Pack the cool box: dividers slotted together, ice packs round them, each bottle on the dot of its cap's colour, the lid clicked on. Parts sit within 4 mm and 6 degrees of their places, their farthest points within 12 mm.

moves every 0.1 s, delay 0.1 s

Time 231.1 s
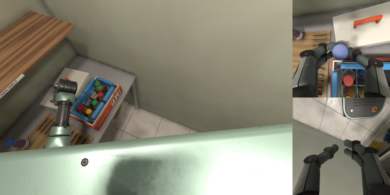C564 R555704271498599515401500490012t500485646i512514647m488514647e563608194 L372664330437576515544519588025t500521644i512480646m488478646e418621243

L505490503500499498500
L509482506501499495500
L514474510502498492500
L519472511501497490500
L527475511501497489500
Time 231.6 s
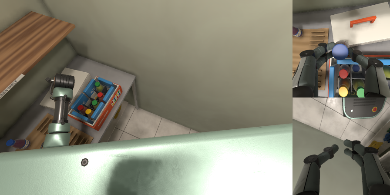C564 R555704271498599515401500490012t500485646i512514647m488514647e563608194 L377656334444582515543514589025t500521644i512480646m488478646e417620248

L534484509501497488500
L539495507501497489500
L539502506501497490500
L535505504501498492500
L526504503500498495500
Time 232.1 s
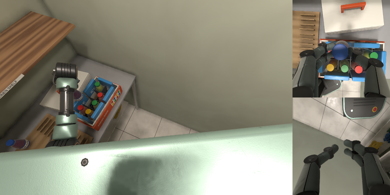C564 R555704271498599515401500490012t500485646i512514647m488514647e562608194 L395654338459590514541504591025t500521644i512480646m488478646e426620253

L514502501
L505500500500500499500
hold
hold
hold
